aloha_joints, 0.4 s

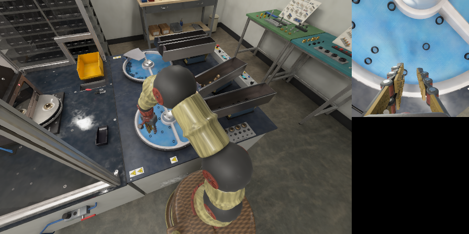R joints -17 17 38 90 -1 35 63, 551 159 66, -1 -1 -100, -71 -70 1, 27. Torso joints 263. Base. Camera 47 169 902, 55 -20 -81, -33 -94 0
[-0.299, 0.295, 0.657, 1.579, -0.010, 0.615, 1.103, 0.20, 0.263, 0.000, 0.000, 0.000]

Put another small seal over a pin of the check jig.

[-0.330, 0.311, 0.654, 1.564, -0.003, 0.617, 1.366, 0.20, 0.263, 0.000, 0.000, 0.000]
